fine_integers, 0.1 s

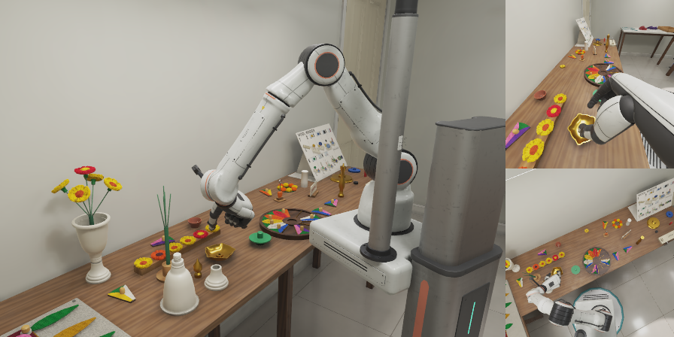R 426 364 141, 53 13 -84, 24 -97 0, 28, tips 21 32 176, 21 101 178, 9 62 105, -14 57 93, -30 56 85. Base. Camera -632 868 681, 82 -49 -29, -51 -86 1
42560,36428,14103,-29258,-3646,-8669,2769,2134,3229,17645,2142,10085,17819,911,6171,10526,-1415,5655,9333,-3020,5554,8459,0,0,0

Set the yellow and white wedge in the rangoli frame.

42603,36395,14094,-29240,-3646,-8657,2729,2148,3237,17647,2121,10022,17810,828,6160,10560,-1420,5655,9290,-2975,5558,8459,-442,833,-1
